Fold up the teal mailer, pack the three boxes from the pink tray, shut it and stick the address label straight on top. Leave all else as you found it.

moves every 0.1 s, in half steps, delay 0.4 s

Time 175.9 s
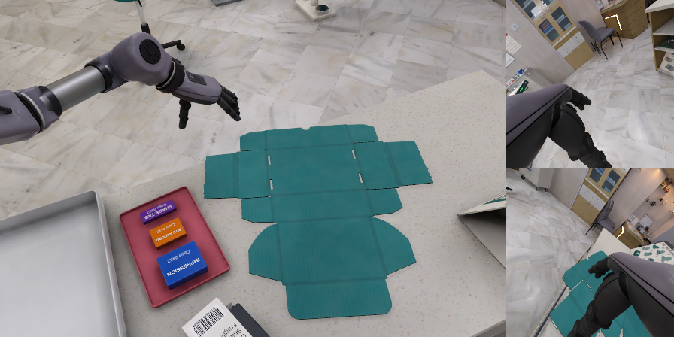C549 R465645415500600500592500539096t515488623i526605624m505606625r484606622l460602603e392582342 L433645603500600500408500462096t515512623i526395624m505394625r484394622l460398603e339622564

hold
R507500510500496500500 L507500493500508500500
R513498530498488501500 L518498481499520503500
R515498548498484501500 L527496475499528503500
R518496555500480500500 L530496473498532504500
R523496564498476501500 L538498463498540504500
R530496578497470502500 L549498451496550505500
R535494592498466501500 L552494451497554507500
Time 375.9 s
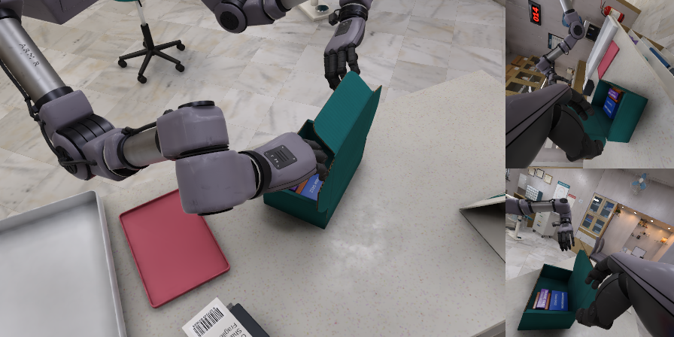C549 R508626354517594531573467560045t515517625i523577626m505576626r487577621l466578610e422618366 L547640433527580447573518566045t514483624i523423626m505423626r487423622l466422610e482625498

R498510494473464463500 L519492499495518489500
R497512492473464463500 L520492501495518489500
R499514491473464463500 L522492500494518487500
R501516490473466463500 L522492500494516487500
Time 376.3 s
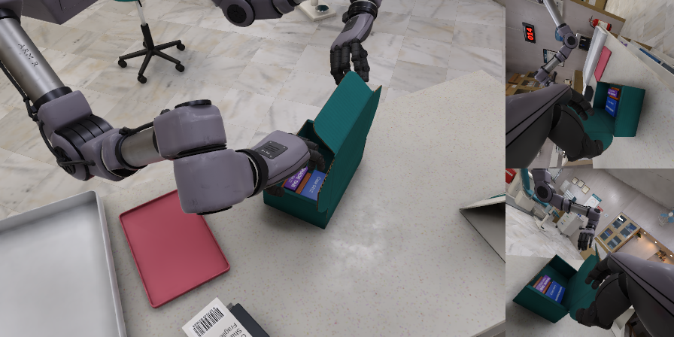C549 R508628353536592518545466583045t515517625i523577626m505576626r487577621l466578610e420619366 L551638433527575440583514554045t514483624i523423626m505423626r487423622l466422610e487620498

R501516490473466463500 L522492500494516487500
R499518488473466463500 L522492500496518486500
R502518484473466463500 L522492500497518488500
R502518484475468466500 L522492500495516489500
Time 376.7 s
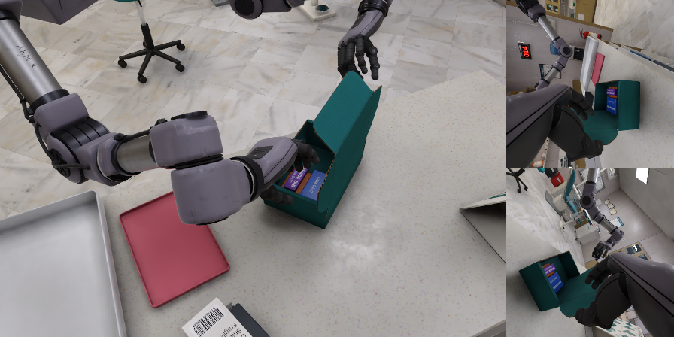C549 R508630351557582512513477596045t515517625i523577626m505576626r487577621l466578610e419619364 L556636432525570433590508542045t514483624i523423626m505423626r487423622l466422610e492614496

R501510490483480478500 L514494500496510493500
R501504497
hold
hold
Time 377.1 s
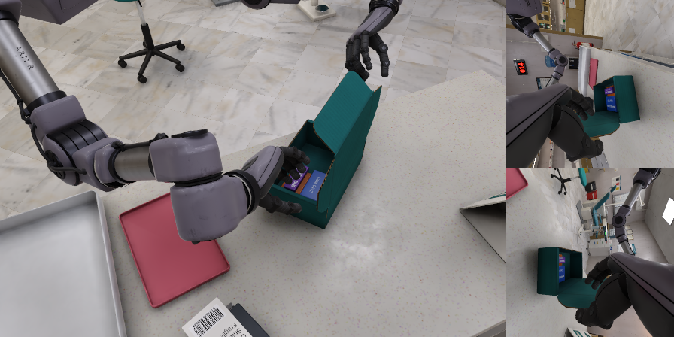C549 R509633348574566514485497599045t515517625i523577626m505576626r487577621l466578610e417619363 L560634432522565427595501530045t514483624i523423626m505423626r487423622l466422610e497606493

R514508503500496500500 L500508486502500499500
R527518508500494500500 L499518474502502499500
R533522509500494500500 L498522468
R533522509500494500500 L499522469500502500500
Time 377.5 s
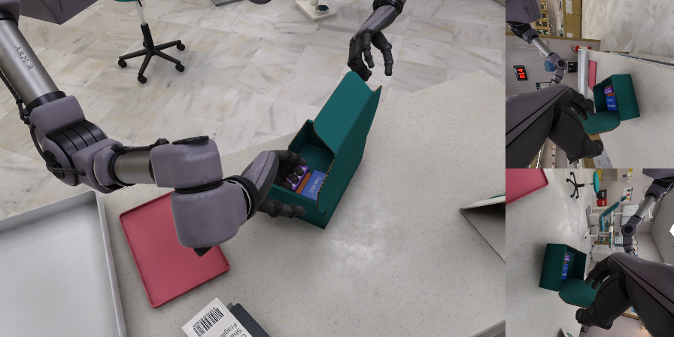C549 R509634348575564514482500598045t515517625i523577626m505576626r487577621l466578610e417619363 L561634432522564426596500529045t514483624i523423626m505423626r487423622l466422610e498604493

R531524511500492500500 L496524469500502500500
R531520511500494500500t500501500i500499500m500499500r500499500l500499500 L498520468t501499500i500501500m500501500r500501500l500501500
R525512512498500501500 L496512472500498500500
R518504519498504501500t500502500r500499500l500501500 L492504474500496500500t500498500i500502500m500502500r500502500l500500499
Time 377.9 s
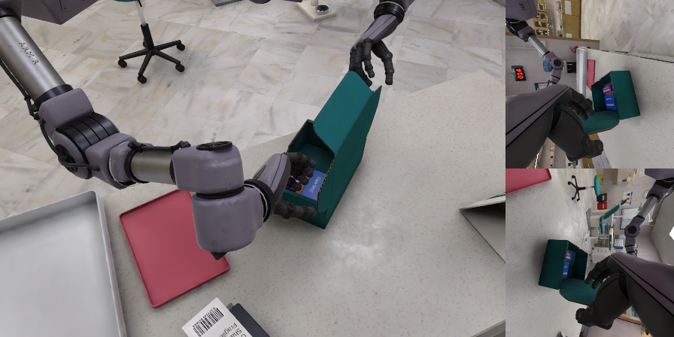C549 R515638349575564517478500597045t515517625i523577626m505576626r487577621l466578610e423616365 L561638427521564426596500528045t514483624i523423626m505423626r487423622l466422610e498602490

R513502523500506500500i500499500m500499500r500498500l500499500 L490502478500494500500t500496500i500502500l500501500
R512500521500508500500t500502500i500498500m500498500l500500499 L489502481500490500500t500499500m500502500r500502500
R506498516498518501500t500502500m500499500r500497500l501497500 L488500486502484499500t500499500i500501500r500503500l501503500
R494500513498524501500t500508499i500496499m500498499r500495500l501495500 L483500497502476499500t500495499i500504499m500502499r500505500l501505500
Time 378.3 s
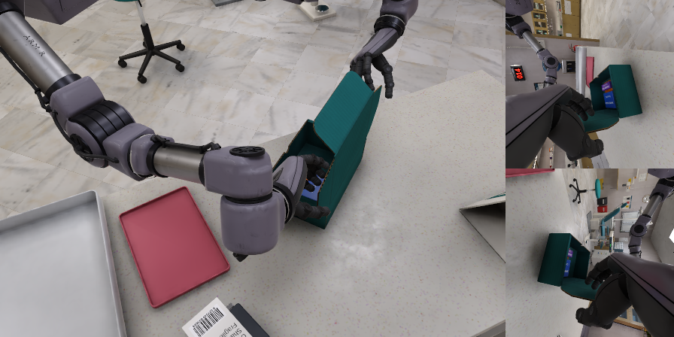C549 R521641353574564519476500597043t515518625i523576626m505576626r487577621l466577610e430612368 L560641420521564426596500528043t515482624i523424626m505424626r487424622l466423609e498599484

R487504513500528500500t500503500i500497500m500497500r500498500l500498500 L482502505500472500500t501489498i499507499m500503499
R489502512499528498500t500503500i500498500m500499500r500496500l501496500 L483502504500472500500t501483497i499509499m500505499r500505500l501505500
R492500513499528498500t501508499i500496500m500498500r500496500l500500499 L486500500499472498500i500506499l500501500
R492500513500528500500t502515497i499493499m500497499l500499500 L483502499499472498500t501488497i500505499m500504499r500503499
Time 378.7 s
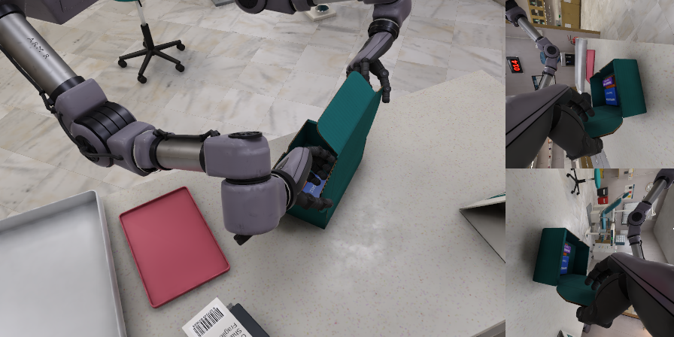C549 R522641356576565509487501599038t515521624i523573625m505574625r487573621l466574610e427619373 L557641417530565430592499539038t515480624i523427625m505427625r487427622l466426609e491610485

R490502514500528500500t501516496i500493498l500499500 L483502499500472500500t500490497i500505499m500504499r500504499l500501500
R491502516500528500500t501516496i499493498m500495499 L483502499500472500500t500491498m500504500
R494502516500530500500m500495499r500498499 L484500498500472500500i500503499m500503500
R494502516500528500500i500497500 L484502498500472500500t501493499i500502500m500503500
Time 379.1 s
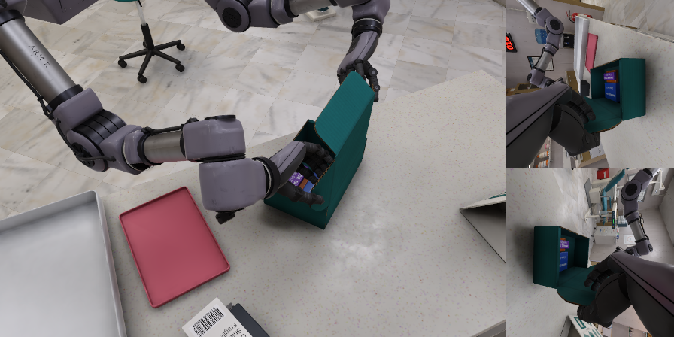C549 R520641358576564495505502600033t515523624i522569625m505572625r487570622l467573609e421626377 L555641418543565437583499555021t516469622i522435624m505431624r487431622l467428609e484619487

R496502515502528499500t501507498i500497500m500497500l500499500 L483502497497470499500t501493498i500503500m500503500l500501500
R496502515502526499500t501507498i500497500m500497500 L483502497497472499500t501493498
R493502519503520498500t501507498i500497500 L479502494498480504500t501492498i500503500m500503500
R494500523506512498500t501508498m500498500r500499500 L477500494496488505500l500501500
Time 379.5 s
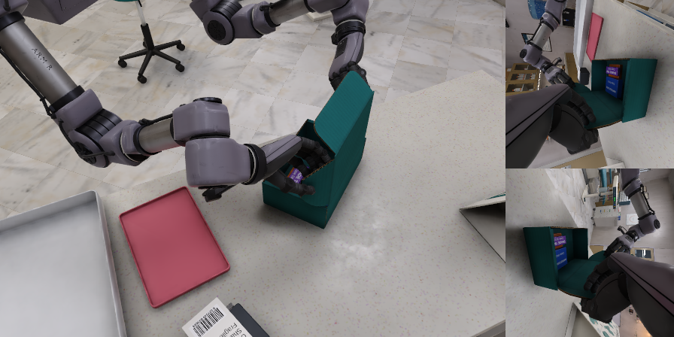C549 R518641360573565477528501596012t516536622i522561623m505565624r487569621l467572609e415634389 L552641419556565449568499573010t516463622i522440623m505436624r487432622l467429609e471629486

R496498527506508498500i500498500m500498500r500499500 L476500489496492505500t501492498i500502500m500503500
R500500529507506500500i500498500m500497500l500499500 L476500485496494505500i500502499m500503499r500502500l500501500
R503500527506502498500t500506499i500498500r500499500 L480500484496500505500t500493498i500503499m500503499
R506500523503498498500t500506498i500498499 L483500485497504502500l500501500
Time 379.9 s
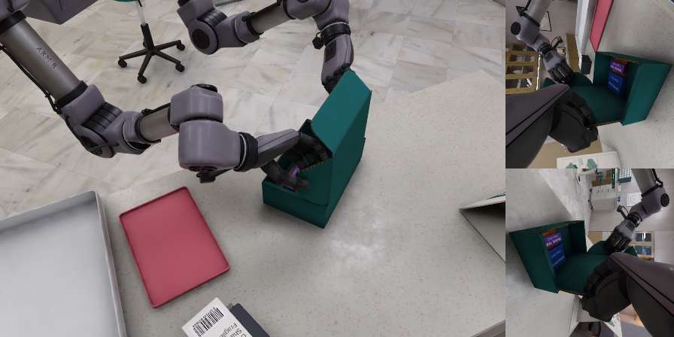C549 R516642364570565469542498591007t516539621i521558623m505563624r487568621l467571609e413637398 L548641418562565456556502583004t516460621i521443623m505439624r487433621l467430609e462633483

R504500521503496498500t500504499m500499500l500499500 L486500486497506502500i500503499r500501500l500501500
R505500518503494498500t500505498i500497499m500498500r500499500 L487500484497504502500i500504499m500501500r500501500l500501500
R507500517503494498500 L487500484497504502500t500495498r500501500l500501500
R508500516504496499500t501506498l500499500 L490500485497506502500r500501500l500501500
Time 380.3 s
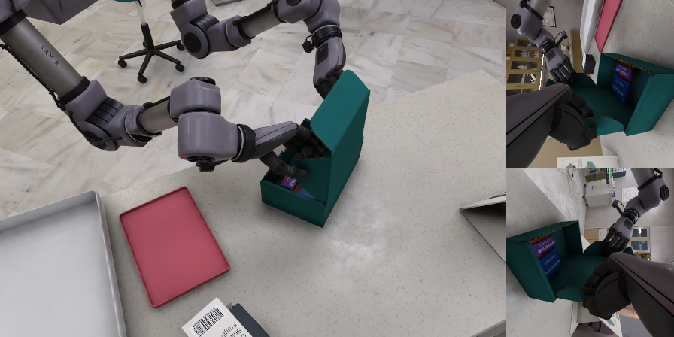C549 R517642369570565470544494590002t516541621i521556623m505560624r487567621l467570609e413638403 L543641416561565455555505583000t516458621i521444623m505442623r488435621l467431609e458634481

Rt501507498i500496499m500499500r500499500 Lt501494498r500501500l500501500
R501500502502498499500 L501502497t501493497i500505498m500501500r500501500l500501500
R501502497l500499500 Lr500501500l500501500
Rt500507498i500494498m500499500r500499500 L502502499t500493498r500501500l500502500
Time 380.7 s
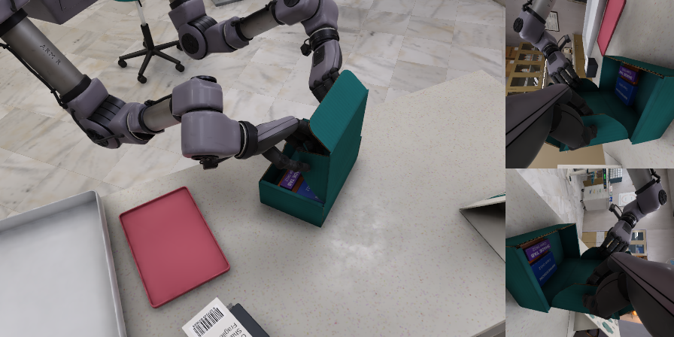C549 R518642373571565474541491591001t516541621i521557624m505558624r487566621l467570609e414638405 L541641413558565452558508581001t516459621i521443624m505443623r488436621l467432610e457634480

R501502497 Lr500501500
R501504497499500498500t500507498m500499500l500499500 L503504501499500498500r500501500
R492512503493500490500i499493498m500499500 L493512504493500490500i499506498m500501500r500501500l500502500
R484520508488500482500r500499500 L483520511488500479500r500501500
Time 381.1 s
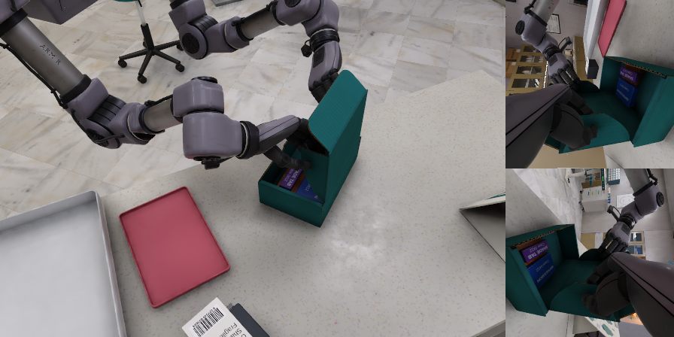C549 R518642373572565475540490591000t517542621i521557624m505557624r488566621l467569609e414638404 L541641412558565451558509581000t517458621i521443624m505444623r488437621l468433610e457634480

R477526513484500477500t501507497l500499500 L476526514486500476500i499507498r500501500
R477526513485500474500t501508497i499492497m500499499 L477528513485500474500r500501500l500502500
R482526509485500474500 L482528509485500474500t501493498r500501500
R484528508485500474500r500499500l500499500 L484530508487500473500r500501500
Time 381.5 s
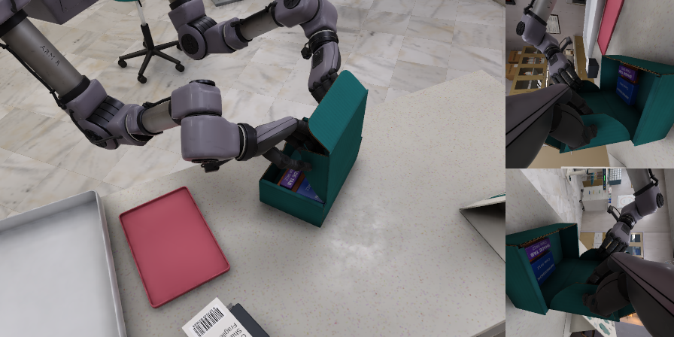C549 R518642373575560473540491591000t516543622i521557624m505556624r488565621l468568609e412639405 L541642413561560449559509581000t516458621i521443624m505444623r488439621l468435610e456635481

R484532508485500474500m500499500 L485534510487500473500r500501500l500502500
R484534508485500474500l500499500 L485536510485502474500t501492497i499508497m500501500r500501500
R485536510483500475500 L485536510486502476500r500501500
R487536509482500473500 L487538509485500474500r500501500l500502500
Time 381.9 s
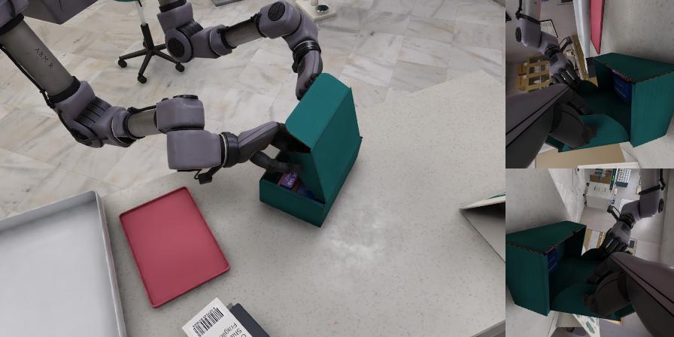C549 R513647375586539467538494592000t516543622i521557624m505556623r488564621l468567609e399644411 L536647415572539443560506580000t516458622i521443624m505444623r488440621l469437609e443641488

R489536505485500474500 L487538506485500474500m500501500r500501500
R489536502486500476500 L492538506488500474500r500501500
R494522502490500485500 L496524505492500484500r500501500l500502500
L498510501
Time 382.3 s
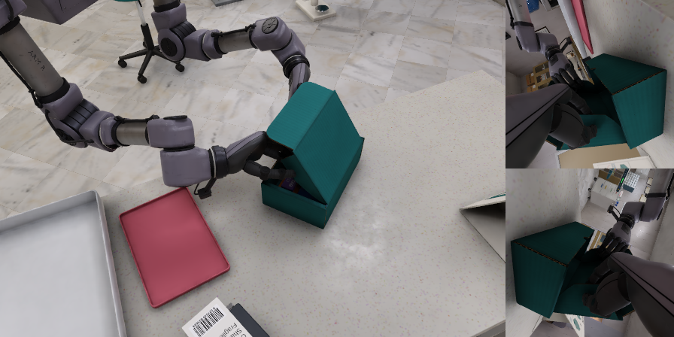C549 R510653377591518464537497593000t516542622i521557624m505555624r488563621l468566609e389646413 L533653417577518439561503579000t516458622i521443624m505445624r488441621l469439609e437644496

hold
hold
Rt501507498i499494498l500499500 L500504500r500501500l500502500
Rt500502499i500498499
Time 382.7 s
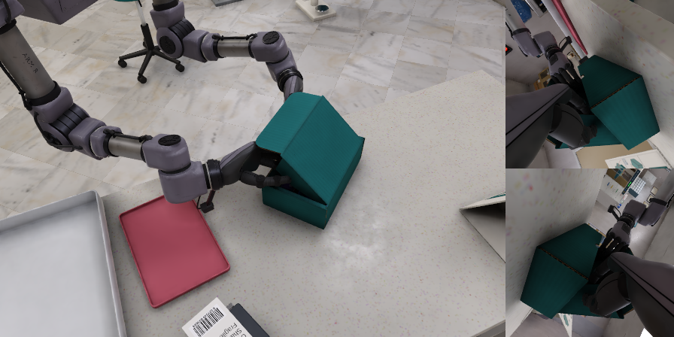C549 R508657377593505463538499593000t516542622i521557624m505555624r488563621l468566609e384646411 L532657418579505439561501579000t516458622i521443624m505445624r488442621l469441609e436645500

Rt500499500i500501500m500501500l500501500
R500500500r500501500
Rt500499500i500501500m500502500r500502500l500502500 Li499509497r500501500l500502500
Ri500501500r500502500l500502500
Rt500498500i500503500m500503500r500504500l499504500
R502500499t500493501i500505501m500506501r500504500l499504500
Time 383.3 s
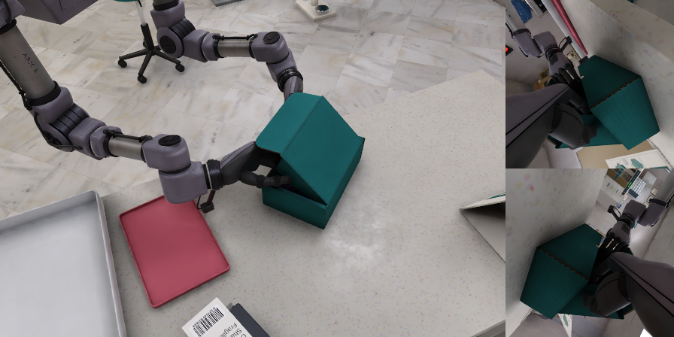C549 R508657378593505463537499593001t516541622i521558625m505556624r488563621l468566609e384646411 L532657418579505439561501579000t516458622i521443624m505445624r488443621l470443609e436645501

Rt500490501i500505500m500506501l500502500 Lt502491497m500502500r500501500l500502500
Rt500489501i500504500m500505501r500501501l500499500
Rt499491501i500502500r500499501
Rr500498500l501498500
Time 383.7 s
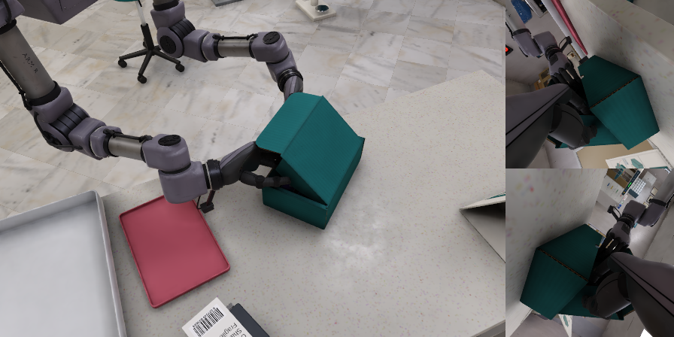C549 R508657378593505463537499593007t516538622i522560625m505559624r487567621l467570609e384646411 L532657418579505439561501579000t515458622i521444625m505445624r488444621l470445609e436645501

R498500501t499498501r500497500l501497500
Rt500502500 Lt502489497m500502499r500501500
R491500501t500504500
R462500508501496502500t500504500
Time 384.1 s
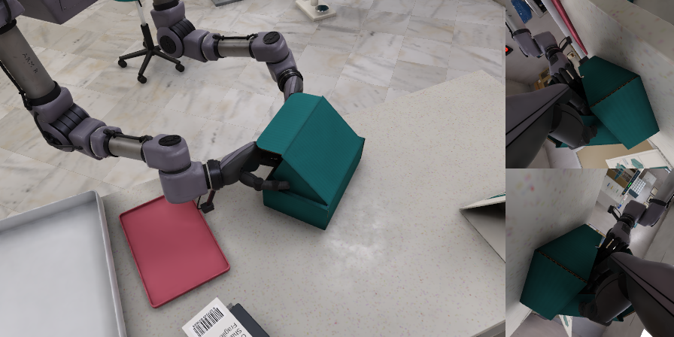C549 R508657378593505463537499593024t515526624i522565625m505564625r487568622l467570609e384646411 L532657418579505439561501579000t515458622i521444624m505445625r489445621l471446610e436645501

R431500512506494506500t500504500
R420492491517496515500
R428480461530500523500
R442472438536502529500
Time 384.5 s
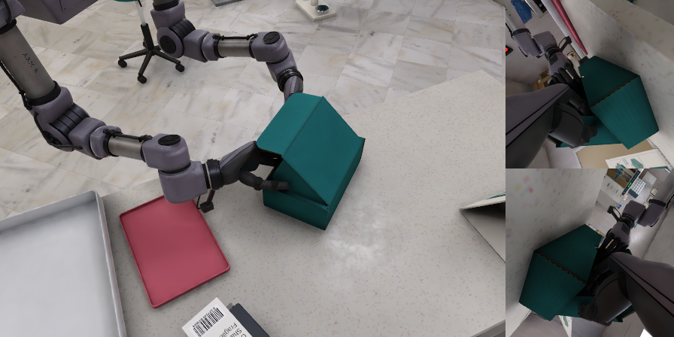C549 R507657378593505463537499593025t515525624i522565625m505565625r488566622l468567609e381646412 L532657418579505439561501579000t516458623i521444625m505445625r489446621l471446610e436645501

R454470435540504531500t500498500i500502500m500502500r500502500l500501500
R474464457542510534500t500494500i501506500m500506500r500505500l499505500 Lt503489495i499509496r500501499
R496458486542514537500t500491500i501509500m500509500r499508500l498508500
R509456503539514537500t500490500i501510500m500511500r499510500l498510500
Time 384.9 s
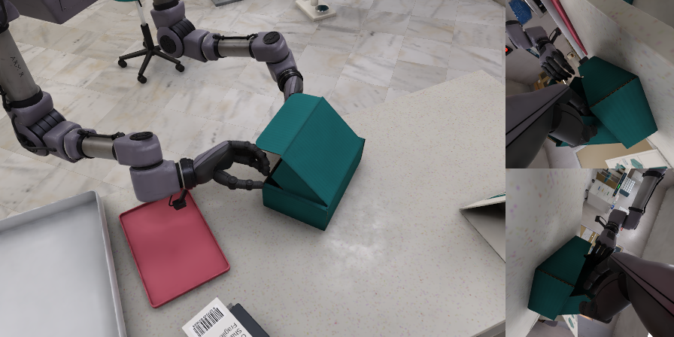C549 R491655374592523467536489593021t515529624i522565625m505565625r488566622l468567609e366645401 L532657418579505439561501579000t515458623i521444625m505445625r489445621l470446610e436645501

R511458502540514538500t500489500i501510500m500511500r499511500l498509500
R511458498540514538500t500489500i501511500m500511500r499511500l498510500
R511460498540516538500t500489500i501511500m500510500r499511500l498510500
R511462498543516539500t500489500i501511500m500510500r499510500l498507499
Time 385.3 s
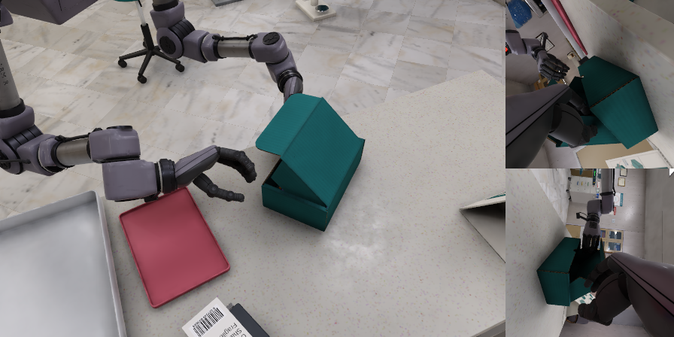C549 R486650367581551472545475586032t515523625i523571625m505570625r487570622l467572609e366644393 L532657418579505439561501579000t516458623i521444624m505445625r489446621l470446610e436645501

R511466498542514537500 Li499508497r500500501
R508468494540514538500l499503499
R509470496540512538500
R512472497540514538500r500501500 Lr500502499
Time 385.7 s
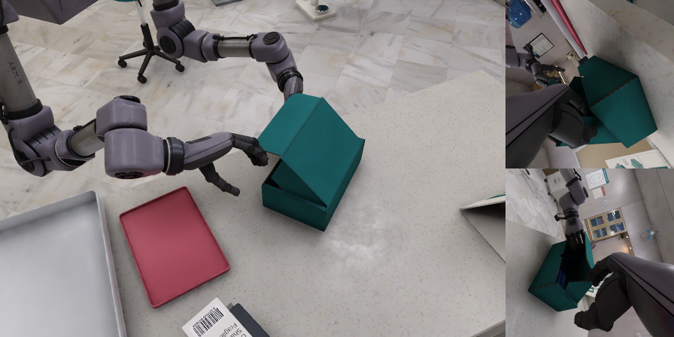C549 R488641368558580486564466569063t515508625i524586625m505586625r486586622l463587609e384643389 L532657418579505439561501579000t516458622i521445624m505445625r489445621l470446610e436645501

R512476497540514538500
R512480499540514538500
R513484498540514538500
R513488498540514538500
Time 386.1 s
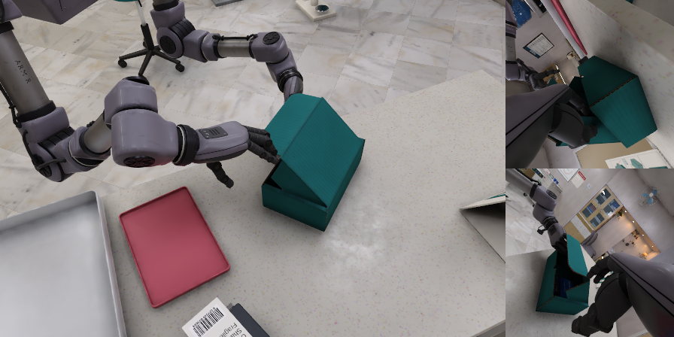C549 R489635368532594508580469552074t515502625i525591625m505591625r485591622l463591609e397638381 L532657418579505439561501579000t516458622i521445624m505445625r489445622l470445610e436645501

R514490503540514536500
R519488511540520528500
R525486519540528521500
R533488531540534517500
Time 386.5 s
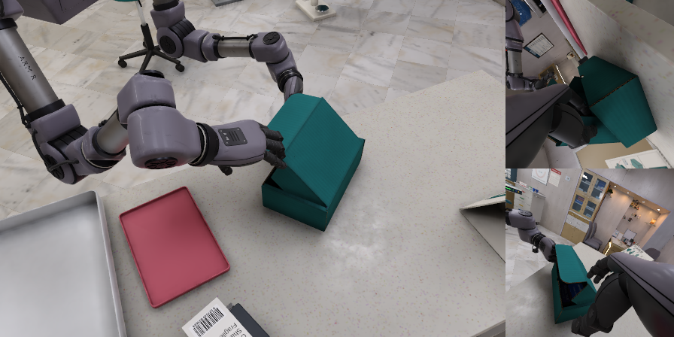C549 R491631369507594534592481535074t515502625i525591625m505591625r485592622l463591608e407632375 L532657418579505439561501579000t516458622i521445624m505445625r489446621l470445610e436645501

R540496538542538516500
R543506543540538514500
R542512544538534513500
R538520547528526510500 Lt504488495i499509496m500503498r500501500
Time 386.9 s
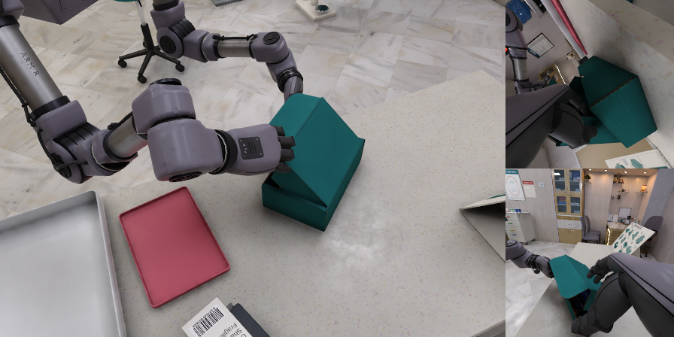C549 R495628372497580561599492514074t515502625i525591625m505591625r485592622l463591608e411630375 L532657418579505439561501579000t516458622i521445624m505445625r489446621l470445610e436645501

R534526547515514504500 Lt503491497i499507498m500502499r500500501
R528536549506506501500 Lt501497499i500502499m500501500r500501500l500501500
R524538544 Lt499500500i500499500m500499500r500500499l500499500
R515524526 Lt500501500r500499499
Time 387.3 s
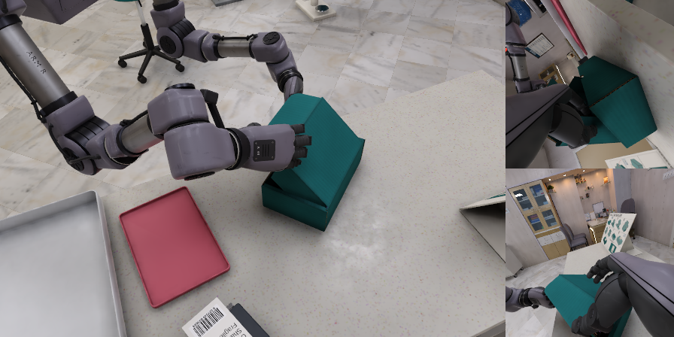C549 R505628383508559580599503487074t515502625i525591625m505591625r485592622l463591608e413634386 L532657418579505439561501579000t516458622i521445624m505445625r489446621l470446610e436645501

R506508508 L500500500i500499500m500499500l500499500
L497500499t501501500i500499500m500498500r500498500l500499500
Rl500499500 L492500503t501502499i500497500m500496500r500497500l499497500
L473500518501502502500t500507500i501493500m500492500r499491500l498493500
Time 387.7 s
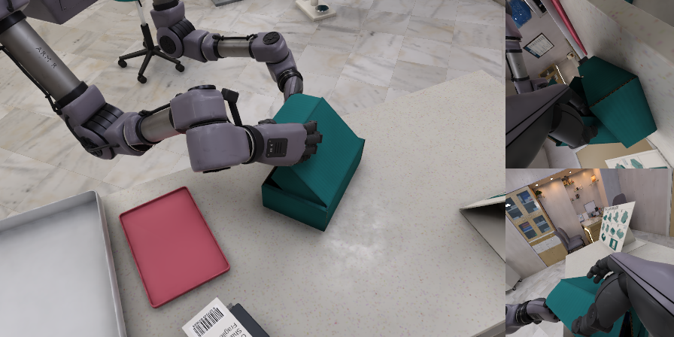C549 R511635392511555582599505484074t515502625i525591625m505591625r485592622l463591608e416636397 L532657418579505439561501579001t515460623i521444625m505444625r489445621l470445610e436645501

R497500499 L456500532503504505500t500509501i501493501m500493501r499491500l499495499
Rl500501500 L457496543504504514500t500509501l498492499
Rl500502500 L473490549506504523500t500504501
Rl500499500 L498484552508504531500i500499500m500499500l499496500
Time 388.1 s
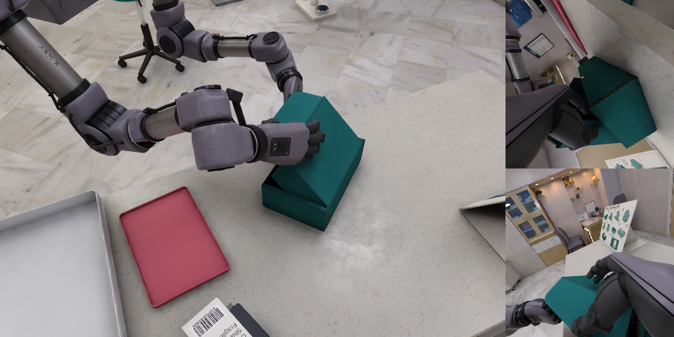C549 R511635393511556582599504484074t515502625i525591625m505591625r485592622l463591608e416636397 L531657419579505439561501579007t516463623i521442624m505441624r488442621l470442610e434645502

Rl501497501 L518480553510502537500
L527478554511500541500
L525480553511500541500
L517488532506500527500
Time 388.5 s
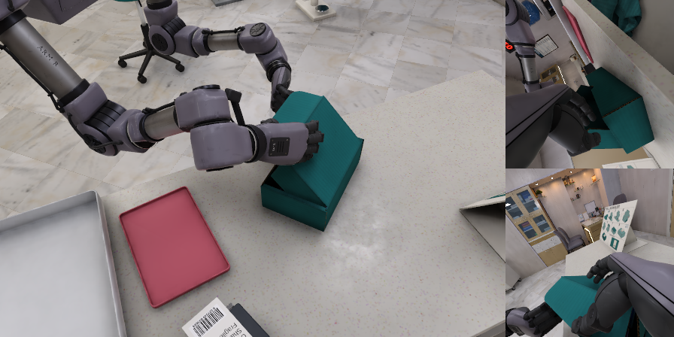C549 R511635392511556582599504484074t515502625i525591625m505591625r485592622l462593608e416636397 L523656429575518437563506577022t515472624i522435625m505435625r488434621l468434609e430646511

hold
L499502498
Rl499502499 L497502499
Rl499503499
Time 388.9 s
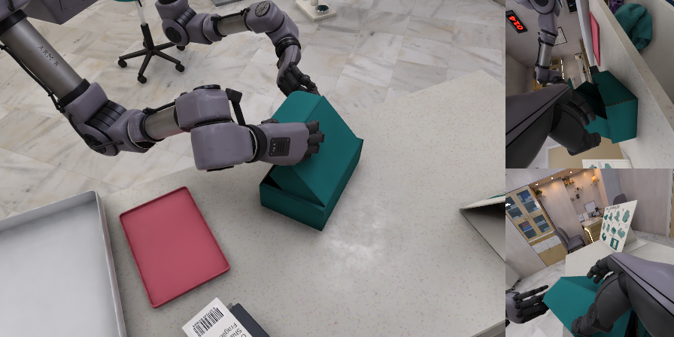C549 R511635392511556582599504484074t515502625i525591625m505591625r485592622l463589609e416636397 L527653439567541438561517578022t515472624i522435625m505435625r488434621l468433609e438645520

R497504502498502497500 L503498501501498504500
R492512506490502485500l499504499 L510494493504496517500
R488520508486500476500 L519492489508496526500
R495524503487500473500 L523490487508496531500
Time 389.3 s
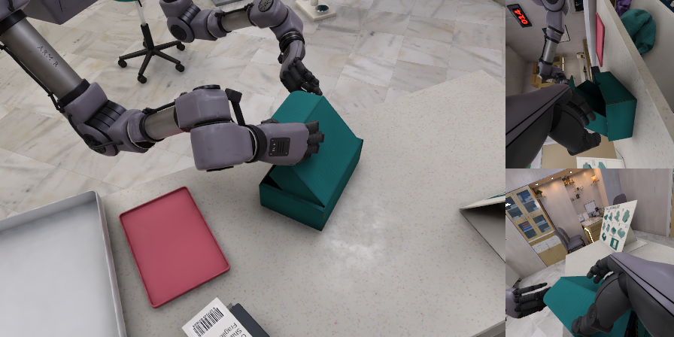C549 R511635392511556582599504484074t515502625i525591625m505591625r485592622l463588609e416636397 L528653440565544439560519578022t515472624i522435625m505435625r488434621l468433609e440645521

R502524499486500476500t500499500i500499500r500499500l499502499 L523490487507496532500
R502522499486500476500t500504500i500496500m500498500r500500499l500498501 L522490490508494531500
R502520499487500477500t499508500i500495500r500499500l501496501 L522490490508494531500
R502520496489500481500t499509500i500495500m500497500r500499500 L523492487508494531500
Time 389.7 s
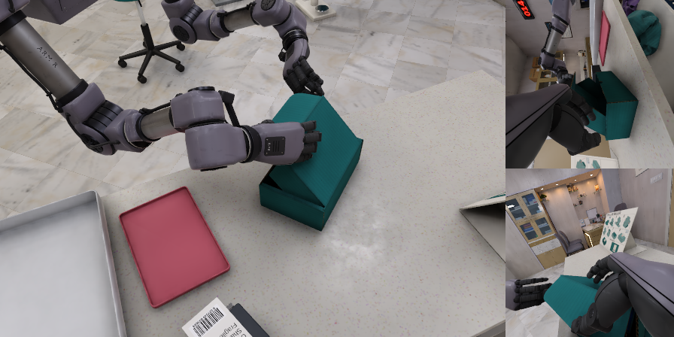C549 R510638393519560578598491483074t515502625i525591625m505591625r485592622l462592608e410639400 L530652439560555442555524580022t515472624i522435625m505435625r488434621l468433609e446644516

R506520494492500484500t499509500i500496500m500496500r500498500l501497501 L524490486508496531500
R508520494493502486500i500496500m500496500r500499500l501497501 L526490488507496529500
R511520495495502489500t499507500i500497500m500496500r500499500 L524492489507494529500
R513520494497500495500i500497500m500496500r500499500l500499500 L522492490507494532500
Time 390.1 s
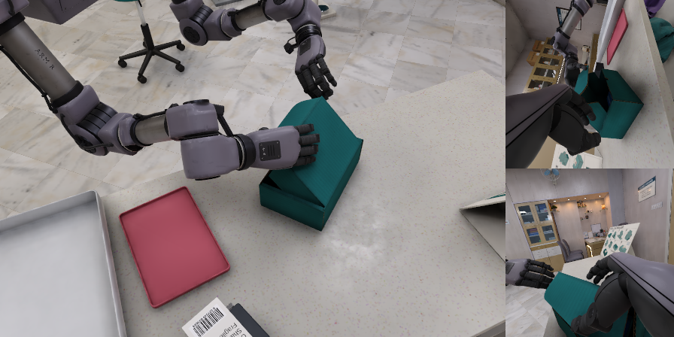C549 R510642393528563572596475485070t516504625i524588625m505590625r485592621l463591608e407640402 L534651437549569447547530583022t515472624i522435625m505435625r488434621l468433609e452642512

R512516492m500496500 L519492489506496527500
R508510494500500500500t499504500i500499500 L513494494504498514500
Rt499502500m500498500l500499500
Rt499501500i500501500 L497502502
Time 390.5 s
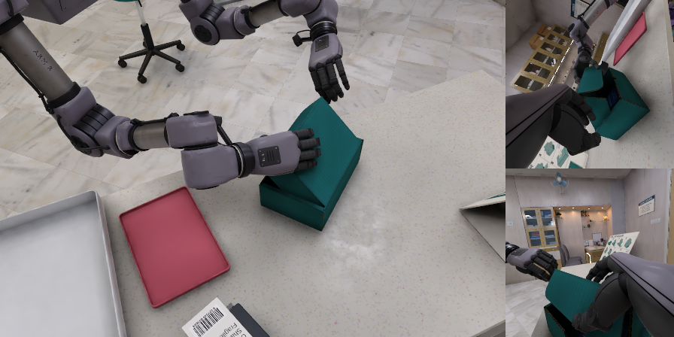C549 R512646392535564569592464486062t516508625i524584625m505587625r485591621l464587609e405641402 L539650434534581452537535586022t515472624i522435625m505435625r488434621l468433609e462639506

R498504501
Rt498501500m500499500l501498501
Ri500501500
R505504497499500498500t499501500l500499500
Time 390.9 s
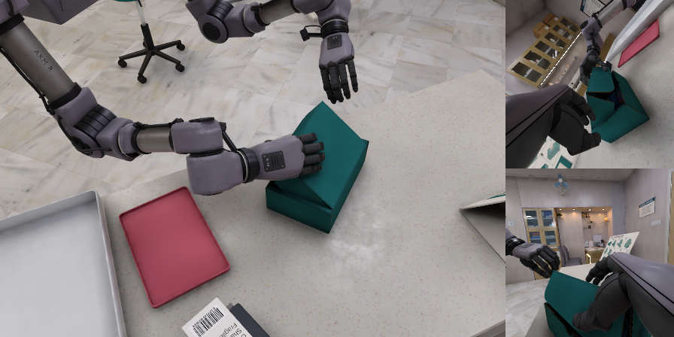C549 R514648391535564568592463487061t517508625i524582625m505586625r485590621l463588609e406641400 L541649433525586456530537588022t515472624i522435625m505435625r488434621l468433609e467636503

R516508492498498497500t500501500i500499500m500499500l500501499
R523512487497498495500t498502499i500502500r500495500l500498500
R515512490496498493500t497503499
R505514497496500491500t497504500i500498500r500499500
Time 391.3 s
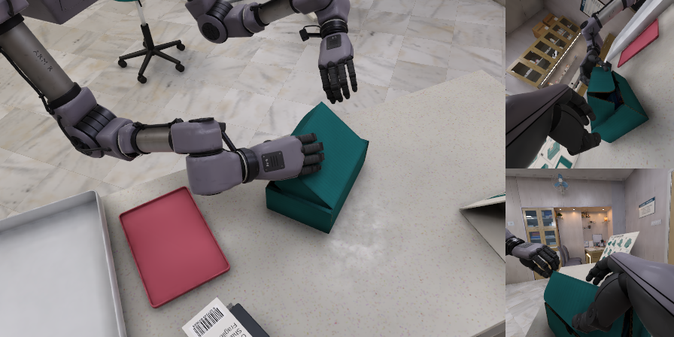C549 R514648391536564568592463487063t517507625i524583625m505586625r485590621l463587609e406641400 L541649433525586456530537588022t515472624i522435625m505435625r488434621l468433609e467636503

R494514502495500489500t498511500i499493500m500497500r500498500l500498501
R491512504493500490500t499519499i499489499m500495499r500497500l500498501
R492510503493500490500t500522498i499489499m500494499
R491510504495500489500t499516498i499492499m500494499r500495500
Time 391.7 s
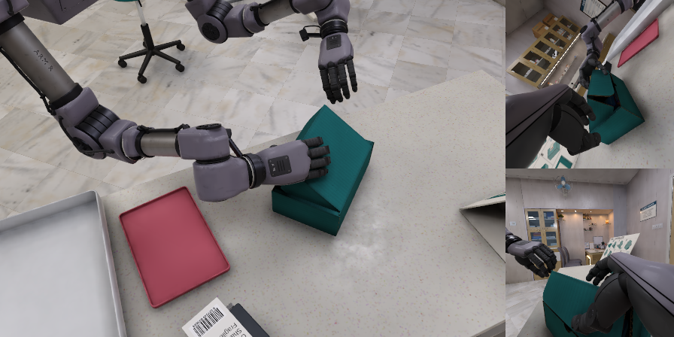C549 R517650389537564567591459489065t517506624i524585625m505586625r486588621l464587609e408639398 L541649433525586456530537588022t515472624i522435625m505435625r488434621l468433609e466636503

R491510504495500489500i499491500m500492500r500497500l499500500
R491510504496500491500t499504500i500495500m500496500r500499500
R489512505496500493500t500499500i500499500m500499500r500501500
R489514505497500495500t499498500m500500499l500499500
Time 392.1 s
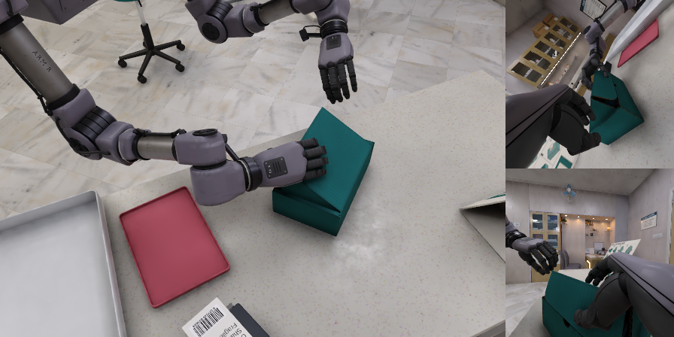C549 R516652389543564564586450491047t517518624i523577625m505583625r486587621l464586610e404641399 L541649433525586456530537588022t515472624i522435625m505435625r488434621l468433609e467636503

R490516507497500495500t499497500i500498499l500499500
R490516507498498497500t499498500r500499500
R488516508498498497500t496498501i500499500m500500501r500499500l500501500 L498500501
R488516508t496504500i500496500m500498500
